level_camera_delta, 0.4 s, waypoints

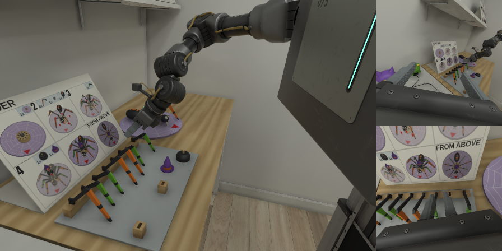R -180 366 675, -66 75 6, 9 0 100, 20. L -222 179 87, -45 15 88, 89 4 44, 110. Base. Camera 485, 2 44 90, 100 -5 0

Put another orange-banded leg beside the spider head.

R471500386500518499500 L500500499500500500500 B500500500
